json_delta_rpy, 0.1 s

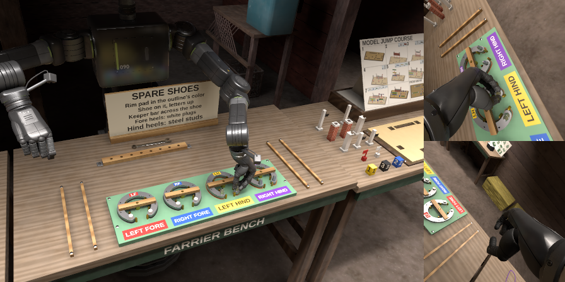R 524 -357 301, 0 1 -100, 94 35 0, 10, tips 17 29 106, 17 65 108, 7 43 74, -10 40 66, -22 39 59. L 582 227 55, 6 -38 -92, 14 -91 38, 5, tips 16 -36 124, 24 -56 126, 5 -56 125, -10 -40 63, -21 -39 56. Base. Camera 1366 -294 920, -72 37 -59, 41 91 7

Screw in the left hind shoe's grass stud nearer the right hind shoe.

{"left": {"rotation": {"roll": 0.0, "pitch": -0.1, "yaw": -12.4}, "grip": 0.00, "thumb": {"thumb_x": -0.1, "thumb_y": -1.5, "thumb_z": -0.7}, "little": {"little_x": 0.2, "little_y": -1.0, "little_z": -0.8}}}
